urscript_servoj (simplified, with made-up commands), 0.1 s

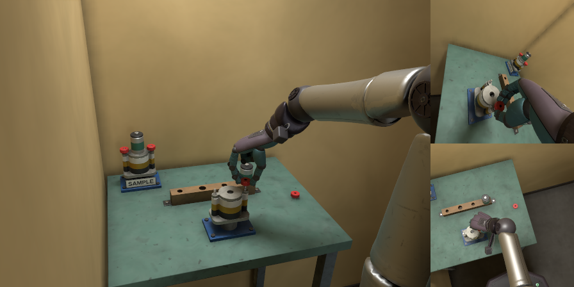R joints 44 3 31 107 36 52 -72, 475 0 143, 0 1 -100, 76 64 0, 18, tips 16 31 125, 23 64 126, 6 64 126, -10 42 56, -22 42 51. Torso joints 553. Base. Camera -135 406 585, 80 -42 -43, -45 -89 2
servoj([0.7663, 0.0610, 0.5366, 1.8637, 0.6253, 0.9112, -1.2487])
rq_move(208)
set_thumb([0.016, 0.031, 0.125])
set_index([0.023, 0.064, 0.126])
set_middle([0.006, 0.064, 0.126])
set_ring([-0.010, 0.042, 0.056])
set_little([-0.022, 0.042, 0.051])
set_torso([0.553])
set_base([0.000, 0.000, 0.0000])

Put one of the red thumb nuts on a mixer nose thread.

servoj([0.7649, 0.0671, 0.5365, 1.8781, 0.6307, 0.8938, -1.2623])
rq_move(247)
set_thumb([0.016, 0.042, 0.122])
set_index([0.023, 0.059, 0.124])
set_middle([0.006, 0.057, 0.123])
set_ring([-0.011, 0.042, 0.056])
set_little([-0.022, 0.042, 0.050])
